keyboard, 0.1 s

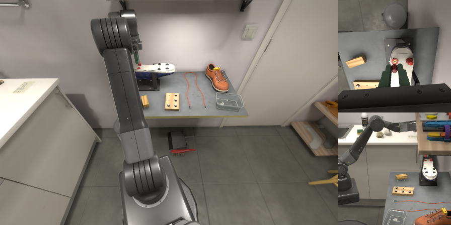R -201 404 788, 0 100 0, -5 0 100, 15. Camera 608, 0 75 66, 100 0 0

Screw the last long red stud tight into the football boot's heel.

> f4 x15
